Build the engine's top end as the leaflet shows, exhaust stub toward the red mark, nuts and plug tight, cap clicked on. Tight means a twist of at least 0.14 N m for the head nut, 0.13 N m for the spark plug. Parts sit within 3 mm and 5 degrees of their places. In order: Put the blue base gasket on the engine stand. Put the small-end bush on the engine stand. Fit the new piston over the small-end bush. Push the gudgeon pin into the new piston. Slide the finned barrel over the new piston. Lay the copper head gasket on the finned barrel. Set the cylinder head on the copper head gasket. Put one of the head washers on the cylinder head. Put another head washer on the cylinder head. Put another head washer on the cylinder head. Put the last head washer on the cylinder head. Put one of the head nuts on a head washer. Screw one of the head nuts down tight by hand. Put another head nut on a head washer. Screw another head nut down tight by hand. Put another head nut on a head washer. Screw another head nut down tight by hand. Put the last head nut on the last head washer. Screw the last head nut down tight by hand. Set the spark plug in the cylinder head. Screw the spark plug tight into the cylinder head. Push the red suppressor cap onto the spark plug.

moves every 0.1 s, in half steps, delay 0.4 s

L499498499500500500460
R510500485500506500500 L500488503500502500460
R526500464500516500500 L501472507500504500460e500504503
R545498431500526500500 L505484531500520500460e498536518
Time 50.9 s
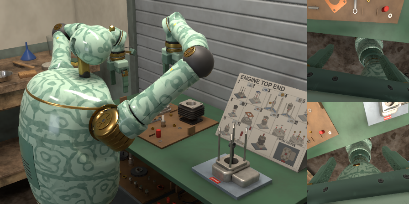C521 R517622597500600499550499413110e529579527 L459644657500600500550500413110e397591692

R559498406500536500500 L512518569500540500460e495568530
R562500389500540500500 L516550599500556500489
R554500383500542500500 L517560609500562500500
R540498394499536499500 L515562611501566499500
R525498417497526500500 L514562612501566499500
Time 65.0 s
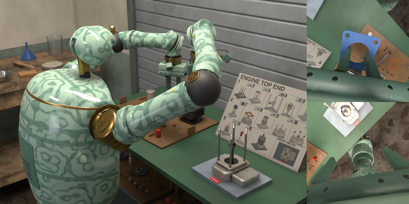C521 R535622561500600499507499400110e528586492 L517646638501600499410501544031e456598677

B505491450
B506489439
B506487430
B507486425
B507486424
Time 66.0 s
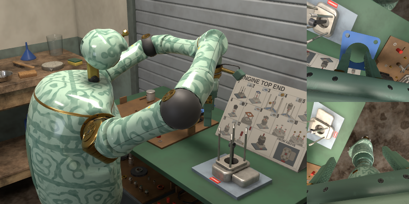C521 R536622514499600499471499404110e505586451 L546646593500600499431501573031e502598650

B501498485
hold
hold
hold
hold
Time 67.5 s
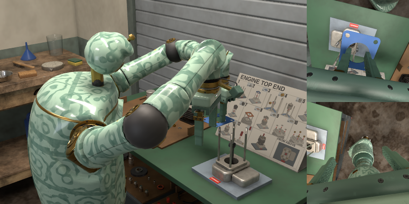C521 R531622495499600499458499409110e492586438 L555647572500600499442501582031e519600634

L517512500500502497500
hold
hold
hold
hold
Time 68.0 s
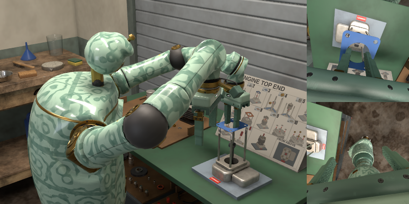C521 R532622495499600499458499409110e492586438 L566652572500600500443500582031e522605629

hold
L500500500
L500504503500498500500
L499506501
L499508501
L499506501
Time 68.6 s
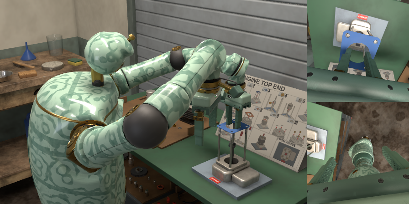C521 R532622495499600499458499409110e492586438 L566652572501600500443501582031e522605629

L499506501
L500504500
hold
hold
L497500500
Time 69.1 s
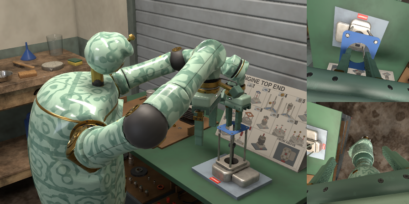C521 R532622495499600499458499409110e492586438 L566654572501600500442501582031e522606630

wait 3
L499514501
L499532501501500501500
L499552501
L500562500
L500570500
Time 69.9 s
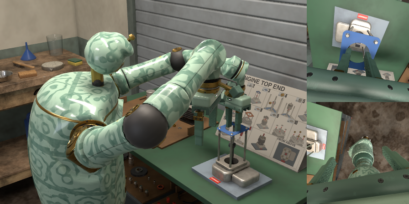C521 R532622495499600499458499409110e492586438 L566655572501600500442501582031e522607630

L500570500
L497570500
L499568501
L500558500
L500546500
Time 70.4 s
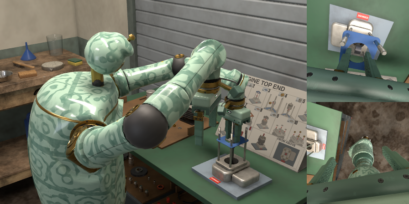C521 R532622495499600499458499409110e492586438 L566670573500600501443500582031e524617631

L499530499
L499518499
L499508499
L499502501
hold
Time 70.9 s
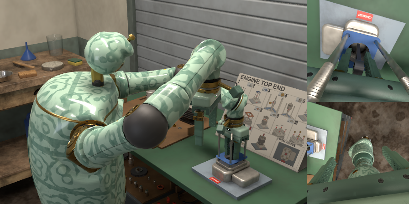C521 R532622495499600499458499409110e492586438 L566685573500600501443500582031e525626631

hold
hold
hold
hold
hold
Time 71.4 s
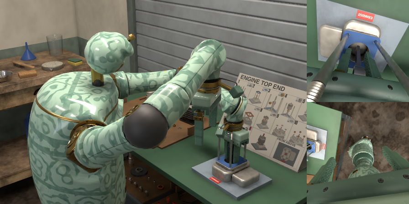C521 R532622495499600499458499409110e492586438 L566687573500600501443500582031e525627631

hold
L499498499500500500494
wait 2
L499498501
L499486501
L499462501
L499436499
L499412499
L497400500e493434496
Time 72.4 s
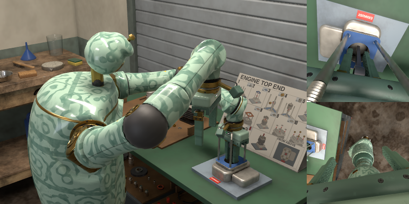C521 R532622495499600499458499409110e492586438 L566687573500600501443500582025e525626631

L499396501e490430493
L499400501
L499408499
L500432500
L500466500
